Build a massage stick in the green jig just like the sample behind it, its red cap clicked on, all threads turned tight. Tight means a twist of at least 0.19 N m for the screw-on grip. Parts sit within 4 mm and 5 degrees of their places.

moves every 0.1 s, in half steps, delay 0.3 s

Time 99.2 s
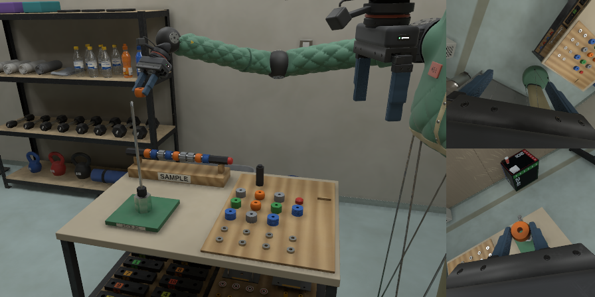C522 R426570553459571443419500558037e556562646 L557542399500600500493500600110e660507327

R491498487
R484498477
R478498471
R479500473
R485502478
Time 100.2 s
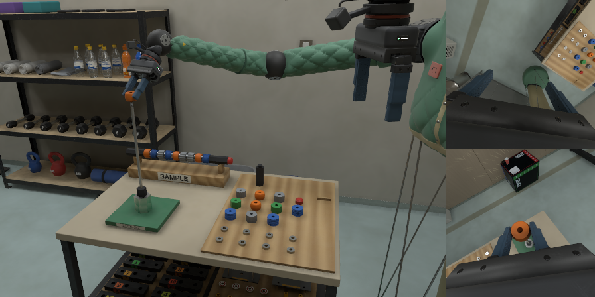C522 R420571545459571443419500558037e551562637 L557543399500600500493500600110e660507327

hold
hold
R501502502
R503492505
R509486511
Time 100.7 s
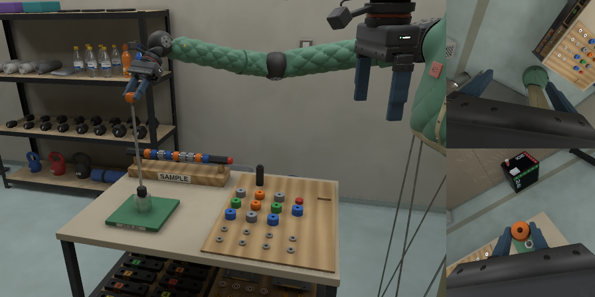C522 R420572545458570442419499558037e551562637 L558542399500600500493500600110e660507327

R518484519
R527486533
R532492541
R528494534
R517498522
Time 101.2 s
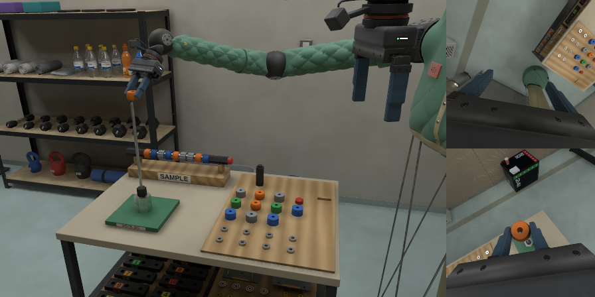C522 R422570547459571443419499558037e552562639 L557543399500600500493500600110e660507327

R507498510
hold
hold
hold
hold
